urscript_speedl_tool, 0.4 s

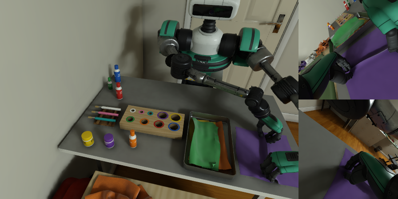R 506 615 541, 0 100 -1, 96 0 -29, 12, tips 15 36 123, 21 62 125, 4 63 125, -13 59 121, -27 60 109. L 450 615 368, -1 100 1, 96 1 -29, 8, tips 15 -36 124, 21 -57 125, 4 -61 125, -13 -56 121, -28 -58 109. Base. Camera 630, 1 61 79, 100 -1 0

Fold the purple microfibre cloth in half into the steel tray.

speedl(in_tool([0.000, -0.001, -0.012, 0.00, 0.00, 0.00]), a=5) # right
rq_move(214) # right
set_thumb([0.000, 0.000, 0.000]) # right
set_index([0.000, 0.000, 0.000]) # right
set_middle([0.000, 0.000, 0.000]) # right
set_ring([0.000, -0.004, 0.000]) # right
set_little([0.000, -0.002, 0.000]) # right
speedl(in_tool([0.000, 0.001, -0.007, 0.00, 0.00, 0.00]), a=5) # left
rq_move(230) # left
set_thumb([0.000, 0.000, 0.000]) # left
set_index([0.000, 0.000, 0.000]) # left
set_middle([0.000, 0.003, 0.000]) # left
set_ring([0.000, 0.006, 0.000]) # left
set_little([0.000, 0.004, 0.000]) # left
set_base([0.000, 0.000, 0.000])
